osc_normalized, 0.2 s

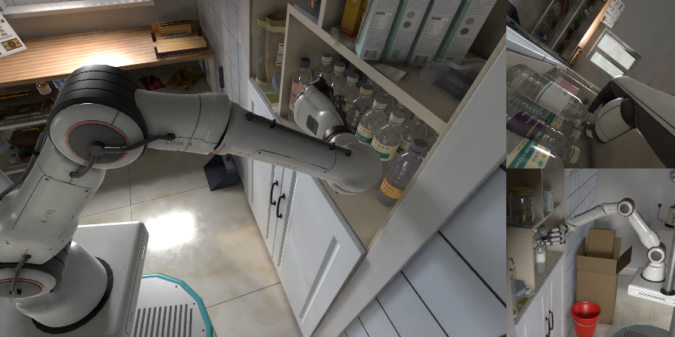R 709 352 205, 60 80 -3, -80 61 1, 9, tips 22 46 176, 22 90 177, 9 62 100, -14 57 89, -30 56 80. Base. Camera 440 -268 613, 7 68 -73, 100 -10 1

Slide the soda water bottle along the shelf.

[-0.001, -0.001, 0.005, 0.000, 0.000, 0.000, 1.00, 0.000, 0.006, 0.002, 0.007, -0.008, 0.002, 0.001, -0.001, -0.014, 0.001, 0.002, -0.016, -0.002, 0.003, -0.010, 0.000, 0.000, 0.000]
